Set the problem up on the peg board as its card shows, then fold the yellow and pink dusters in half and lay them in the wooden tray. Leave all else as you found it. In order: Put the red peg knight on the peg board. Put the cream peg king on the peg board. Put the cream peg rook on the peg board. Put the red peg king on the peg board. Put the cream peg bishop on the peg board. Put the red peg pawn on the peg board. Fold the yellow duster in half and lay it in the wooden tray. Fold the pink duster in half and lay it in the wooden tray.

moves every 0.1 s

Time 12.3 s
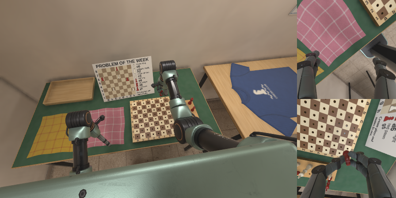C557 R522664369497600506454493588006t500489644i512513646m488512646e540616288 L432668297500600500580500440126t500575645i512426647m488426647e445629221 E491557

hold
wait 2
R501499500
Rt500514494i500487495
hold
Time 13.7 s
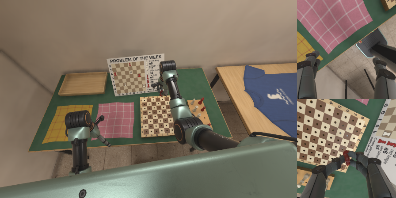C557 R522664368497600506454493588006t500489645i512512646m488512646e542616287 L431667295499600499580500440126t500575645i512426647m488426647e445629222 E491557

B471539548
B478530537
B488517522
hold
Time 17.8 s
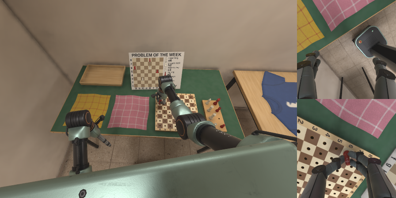C557 R523692368497600503454496589006t500489645i512512646m488512646e542614292 L432668297500600500580500440126t500575645i512426647m488426647e445629221 E491557

hold
R500500498
hold
hold
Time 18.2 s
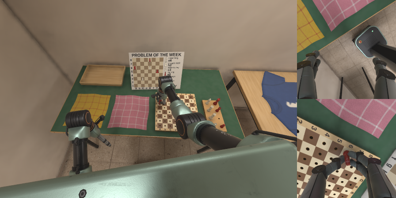C557 R523693369497600503454496589005t500489645i512512646m488512646e543614292 L432668297500600500580500440126t500575645i512426647m488426647e445629221 E491557

Rt500508497i500493497m500494498
R500499498t500501500i500499500m500499500
Rt500499500i500501500m500501500
Rt500497500i500503500m500503500
Rt500496500i500504500m500504500
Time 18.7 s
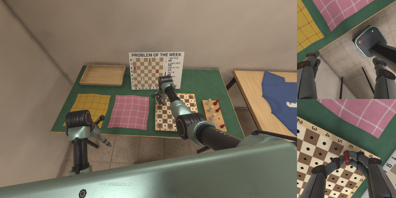C557 R523693368497600503454496589009t500488645i512514647m488513646e542614292 L432668297500600500580500440126t500575645i512426647m488426647e445629221 E491557

Rt500491500i500507500m500508500
Rt500488500i500510500m500513500
Ri500508500m500510500
Rm500505500
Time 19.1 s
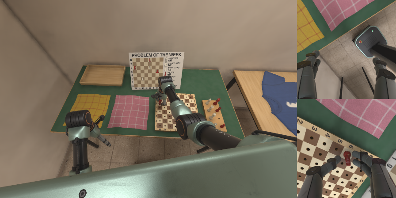C557 R523693368497600502454496589030t500477645i512523646m488524646e542614292 L432668297500600500580500440126t500575645i512426647m488426647e445629221 E491557

hold
Rt500499500
R501497500
R501494499
R500489499
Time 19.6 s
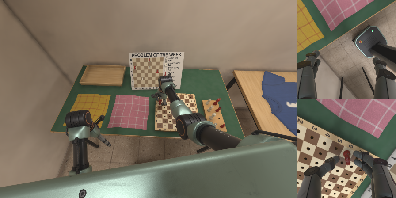C557 R523692368497600502454496589034t500474645i512525646m488525646e543614291 L432668297500600500580500440126t500575645i512426647m488426647e445629221 E491557

R500480499
R500469499
R505462497500499500500
R516462494500497500500
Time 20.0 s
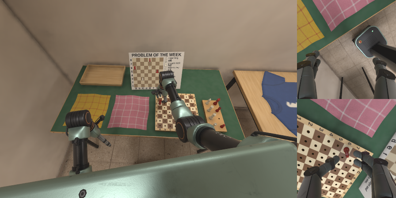C557 R523681368496600503454496589034t500474645i512525646m488525646e542616289 L432668297500600500580500440126t500575645i512426647m488426647e445629221 E491557

R530469490500495500500
R542484485500493500500
R551496482500492500500
R555500481500491500500
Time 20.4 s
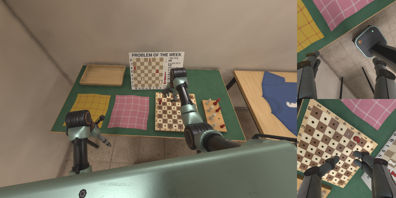C557 R537672364496600503447495585034t500474645i512525646m488525646e554621282 L432668297500600500580500440126t500575645i512426647m488426647e445629221 E491557

R553500481500491500500
R551500481500492500500
R552499481500492500500
R553499481501491500500
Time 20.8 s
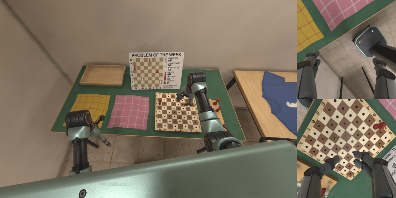C557 R562673355496600503436495576034t500474645i512525646m488525646e574623275 L432668297500600500580500440126t500575645i512426647m488426647e444629221 E491557

R553499481501491500500
R552500482500491500500
R552499482500491500500
R552499481500492500500
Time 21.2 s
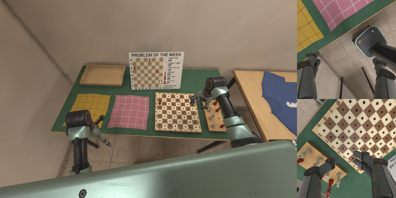C557 R584673348495600503426494567034t500474645i512525646m488525646e595618267 L432668297500600500580500440126t500575645i512426647m488426647e444629221 E491557

R552499481501492500500
R552499481501491501500
R548499482501492500500
R540499485500493500500
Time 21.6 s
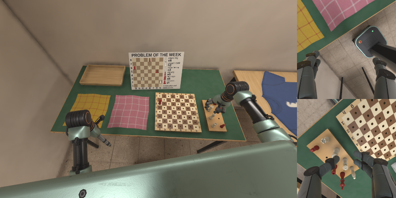C557 R606673340494600504418493557034t500474645i512525646m488525646e615604259 L432667297500600500580500440126t500575645i512426647m488426647e444629221 E491557

R527499490500495500500
R513498495
R504499497
hold
